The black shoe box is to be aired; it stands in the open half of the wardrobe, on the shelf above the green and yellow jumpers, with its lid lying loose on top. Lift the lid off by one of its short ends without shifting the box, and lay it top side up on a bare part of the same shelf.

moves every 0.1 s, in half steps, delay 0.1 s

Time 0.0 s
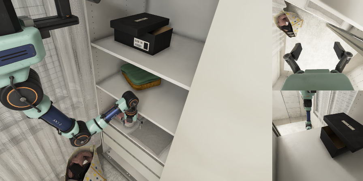C538 R502700416508600505597493476096e437668375

hold
R494488504502498494500
R485468512503496484500
R476444521505496474500
R469424529508494467500
R463410534509492463500
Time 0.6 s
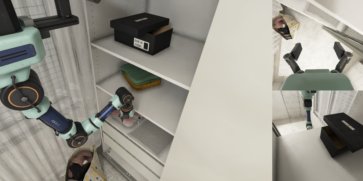C538 R499692419521597508596482478096e433670374

R458404534510492461500
R461400537508492460500
R463396538508492460500
R465390541506492460500
R465392539505492462500
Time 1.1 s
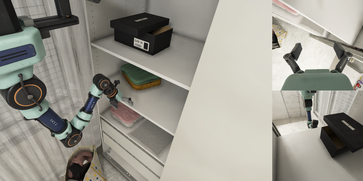C538 R488666428552583518585451482096e424671375

R469390540506492464500
R469390540506492464500
R471390541506492464500
R468388542506492466500
R473388539505490468500
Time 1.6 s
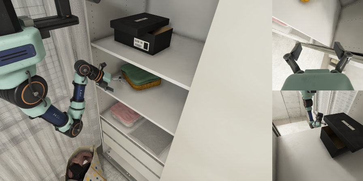C538 R480638438574562527566427484096e422669386

R473386539505488468500
R476386538507488468500
R478386539506488470500
R482382538507486468500
R487382538507482468500
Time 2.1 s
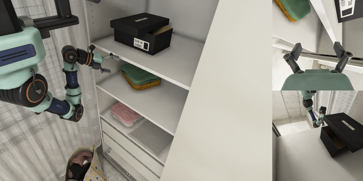C538 R473608447584539538547413486096e420661404

R491382537508480467500
R496380537508480467500
R499386534509480467500
R503396529509480469500
R503414522507482475500
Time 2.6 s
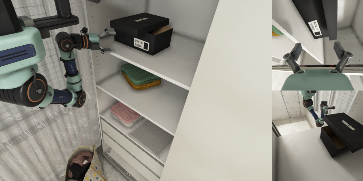C538 R472579456583512554524404486096e421649418

R502432518507484481500
R502458511505488487500
R502482505
hold
hold
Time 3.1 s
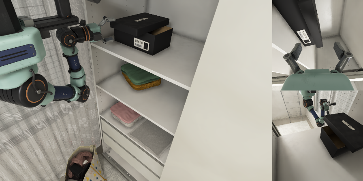C538 R472567459579501562513402484096e426643423

R502500501501500498500
R511502512496492494500
R521506524489484490500
R530506534484478484500
R532508541483476481500
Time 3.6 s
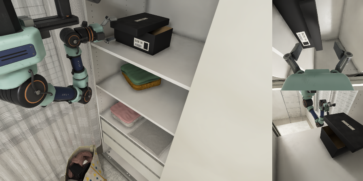C538 R475567463574500567509401490096e430644421

R534506542486478486500
R536504542491484490460
R530502534496490494460
R519502524499496497460
R509502512500498500460
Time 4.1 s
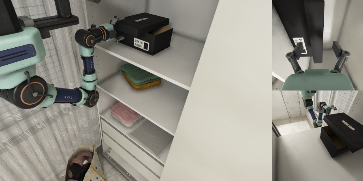C538 R483569473564499577500400499084e440644417

R502500505500500500460
R500500500500500500467
hold
hold
hold
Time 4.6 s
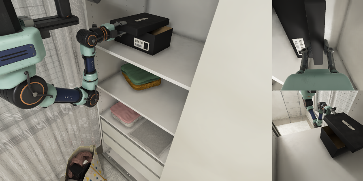C538 R484569474564499577500400499034e440644417

R500488500500500500496
R503476499
R512462489
R526460475
R548466453
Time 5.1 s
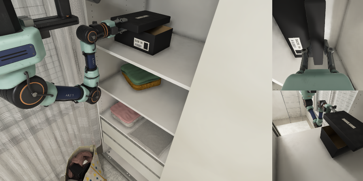C538 R485563472564500577500400500034e442640419

R567480437
R577492421
R574496418
R570500415
R569500414
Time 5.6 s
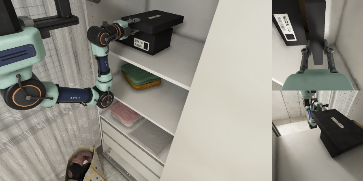C538 R502560455563500577500400500034e461636409

R565500413
R562500409
R560500409
R559502406
R553512409
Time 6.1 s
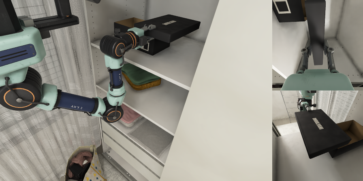C538 R519560431563500577500400500034e476636387

R550526412
R542550424
R533572435
R522594457
R512600477
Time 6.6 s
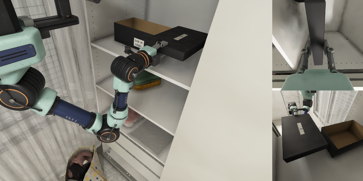C538 R530572411563499577500400499034e476644366

R505596491497500501500
R501584498
R499568502
R499550502
R502532501
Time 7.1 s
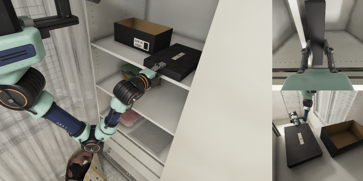C538 R531593410563500577500400500034e459659362

R500520500
R500508500
R500504500
hold
hold
R500502500500500500524
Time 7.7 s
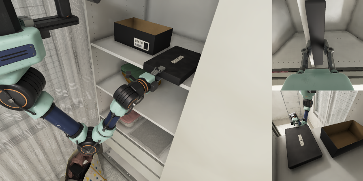C538 R531597410563500577500400500034e454662361

hold
R500500500
hold
hold
hold
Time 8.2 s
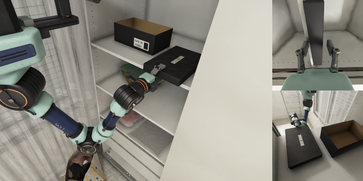C538 R531597410563500577500400500058e454662361

R496500494
R486500485
R481498476
R480494474
R485482482
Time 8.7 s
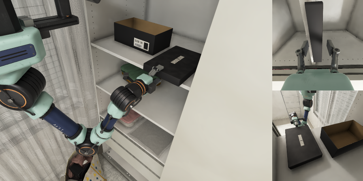C538 R528597406563500577500400500058e453663360

R491468490
R502462501
R509470510
R516480521
R522490529
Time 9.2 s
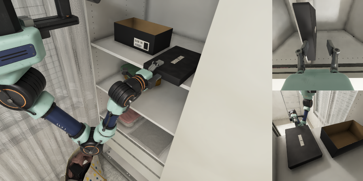C538 R528589406563500577500400500058e459659359

R525498530
R524500529
R519500524
R513500517
R507502509
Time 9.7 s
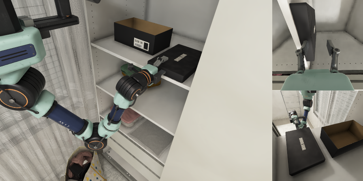C538 R533589413563500577500400500058e462657363

hold
R500500500
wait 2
R478496473
R455494446
R439492426
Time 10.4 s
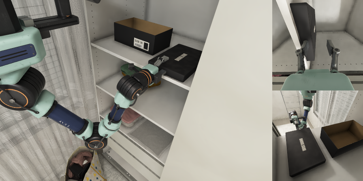C538 R533588412563500577500400500058e462657363

R438490423500498500538
R442492429
R453494441
R471496467
hold
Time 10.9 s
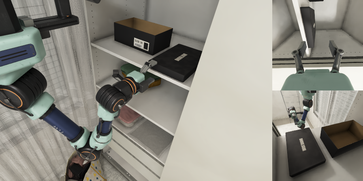C538 R518587394563500578500400500078e458660352

R498500499
hold
hold
hold
hold
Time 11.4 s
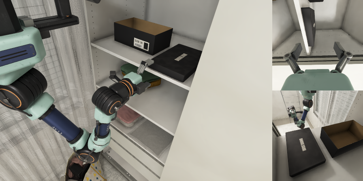C538 R516586392563500578500400500096e458660350

hold
hold
hold
hold
hold
